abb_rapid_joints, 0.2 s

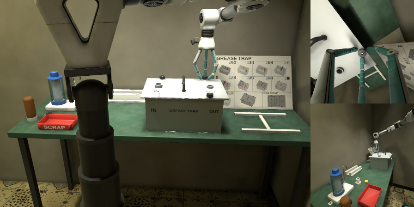R joints 71 82 -89 80 -90 72 -99, 442 -568 198, 0 0 -100, 12 -99 0, 34, tips 0 -24 199, 20 12 200, -20 12 200. Torso joints 482. Base. Camera -801 -38 610, 90 -19 -39, -22 -98 -1
MoveAbsJ [70.8,82.1,-88.8,79.6,-89.8,71.6,-99.5], vmax, fine, tool0;
g_MoveTo 34.0;
Set_thumb [0.0,-23.7,199.2];
Set_index [20.4,11.5,199.9];
Set_middle [-19.9,11.5,199.5];
Set_torso [482.5];
Set_base [0.0,0.0,0.0];

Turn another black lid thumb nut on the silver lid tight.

MoveAbsJ [70.6,82.2,-88.7,79.5,-89.7,71.7,-134.0], vmax, fine, tool0;
g_MoveTo 34.1;
Set_thumb [0.0,-23.2,199.2];
Set_index [20.1,11.6,199.8];
Set_middle [-20.0,11.6,199.5];
